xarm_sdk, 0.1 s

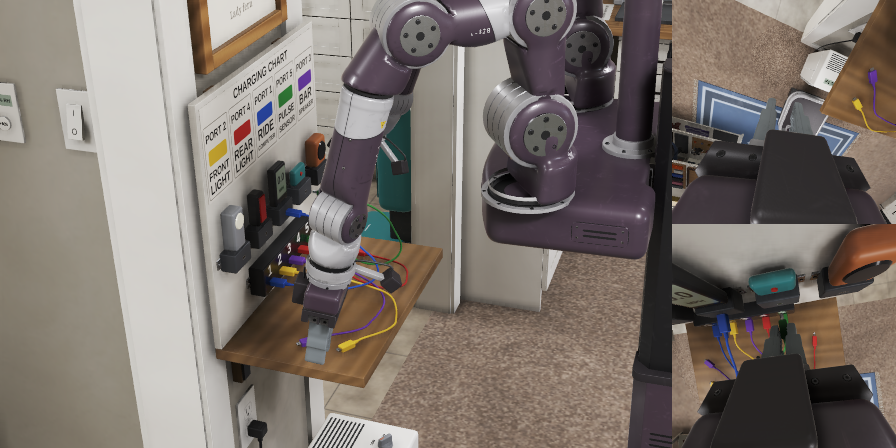R 503 -89 170, 53 0 -85, 0 -100 0, 11. L 351 347 130, 17 2 -98, 17 -99 0, 24. Base. Camera -161 1501 983, 34 -82 -46, -93 -36 -4
right.set_servo_cartesian([502.8, -88.8, 170.2, -179.8, -32.3, 0.1])
right.set_gripper_position(96)
left.set_servo_cartesian([350.8, 347.3, 129.6, 179.7, -10.1, 9.8])
left.set_gripper_position(214)
base.move(0.0, 0.0, 0.0)

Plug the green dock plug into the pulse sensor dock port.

right.set_servo_cartesian([507.3, -89.0, 170.5, -179.9, -32.3, 0.1])
right.set_gripper_position(0)
left.set_servo_cartesian([351.1, 347.4, 129.4, 179.7, -10.1, 9.8])
base.move(-0.1, 0.0, 0.0)
